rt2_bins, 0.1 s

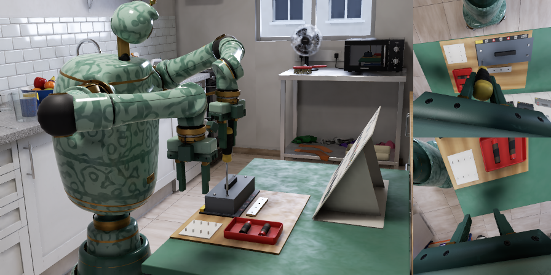R 417 -338 178, 0 1 -100, 99 -11 0, 50. L 438 -84 224, -2 -2 -100, 43 90 -3, 29. Base. Camera 768 -1375 568, -28 93 -24, 96 28 -3

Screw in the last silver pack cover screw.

0 128 128 128 128 128 128 139 128 128 130 129 127 128 255 128 128 128
